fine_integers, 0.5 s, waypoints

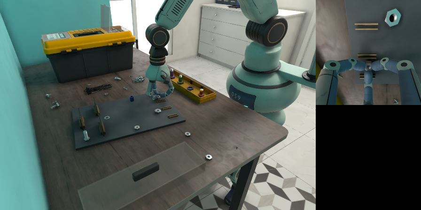R 425 -123 23, -1 -1 -100, 75 -67 0, 14, tips 0 -15 132, 14 8 132, -12 7 132. Base. Camera 835 505 453, -46 -71 -53, -83 55 -1
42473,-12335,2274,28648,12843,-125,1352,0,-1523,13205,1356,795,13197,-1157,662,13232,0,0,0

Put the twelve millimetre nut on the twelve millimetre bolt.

39176,-13818,7805,26942,16326,-20,30,0,-1211,13075,1027,614,12993,-806,417,12983,-10,4,0
